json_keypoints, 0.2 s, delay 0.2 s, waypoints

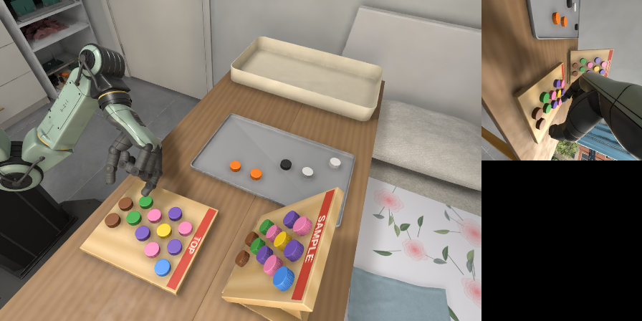R 431 115 93, 2 -76 -65, 99 12 -12, 41, tips 20 16 149, 20 99 150, 8 53 89, -13 48 79. Base. Camera 768 -104 574, -21 61 -76, 92 39 5
{"arm": {"points": [428.5, 206.5, 171.3, 400.8, 111.5, 96.9, 460.6, 118.9, 89.9], "thumb": [19.8, 16.4, 148.6], "index": [19.8, 99.2, 149.5], "middle": [7.8, 52.9, 89.2], "ring": [-13.5, 48.0, 79.3]}, "base": [0.0, 0.0, 0.000]}

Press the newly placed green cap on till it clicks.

{"arm": {"points": [428.8, 202.3, 178.6, 401.8, 107.2, 104.3, 460.7, 114.5, 97.5], "thumb": [19.9, 15.8, 148.6], "index": [19.8, 96.8, 149.4], "middle": [7.8, 52.9, 89.3], "ring": [-13.5, 48.0, 79.4]}, "base": [-0.4, 0.0, 0.000]}
